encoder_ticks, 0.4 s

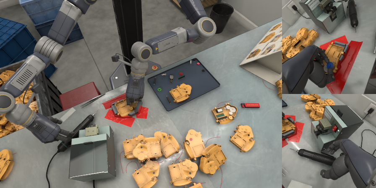R joints 49 68 -36 38 68 -93 -48, 562 -435 82, -23 20 -95, 85 51 -10, 60, tips 15 10 124, 23 84 125, 6 85 125, -10 40 66, -21 39 60. L joints 2 64 -82 81 40 -67 58, 477 -140 30, -12 -10 -99, -90 43 6, 7, tips 18 -30 107, 18 -61 108, 7 -45 64, -10 -42 58, -22 -41 52. Torso joints 490. Base. Camera 883 -178 738, -50 11 -86, 28 96 -4
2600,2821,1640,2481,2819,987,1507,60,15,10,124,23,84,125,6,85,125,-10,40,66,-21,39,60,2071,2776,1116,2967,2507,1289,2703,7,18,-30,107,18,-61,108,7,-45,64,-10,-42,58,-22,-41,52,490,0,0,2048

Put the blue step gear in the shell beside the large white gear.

2600,2821,1640,2481,2819,987,1508,60,15,10,124,24,85,125,6,85,125,-10,40,66,-21,40,59,2069,2768,1113,2960,2499,1297,2703,0,18,-32,105,19,-57,107,7,-45,64,-10,-41,58,-21,-41,52,490,0,0,2048
